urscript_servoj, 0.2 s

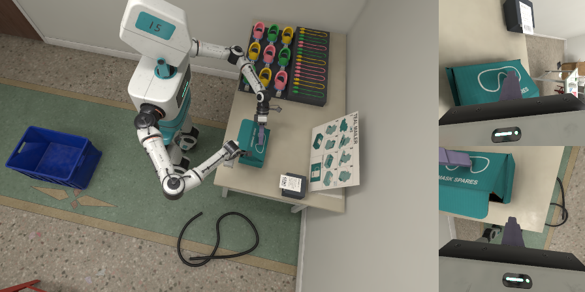R joints 92 54 -101 110 93 -69 57, 438 -187 912, 4 21 -98, -2 -98 -21, 0. L joints 71 23 -81 76 94 -48 47, 575 -48 910, 18 -67 -72, 0 -74 68, 0. Torso joints 385. Base. Camera 461 -688 2159, -8 41 -91, 97 24 2
servoj([1.6111, 0.9366, -1.7673, 1.9273, 1.6257, -1.2075, 0.9970]) # right
rq_move(255) # right
servoj([1.2391, 0.4070, -1.4098, 1.3230, 1.6480, -0.8376, 0.8125]) # left
rq_move(255) # left
set_torso([0.385])
set_base([0.000, 0.000, 0.0000])

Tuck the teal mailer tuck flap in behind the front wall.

servoj([1.5287, 0.9316, -1.6944, 1.7478, 1.9540, -1.2607, 0.7881]) # right
servoj([1.2356, 0.4034, -1.4171, 1.3188, 1.6427, -0.8401, 0.8136]) # left
set_base([0.000, 0.000, 0.0001])
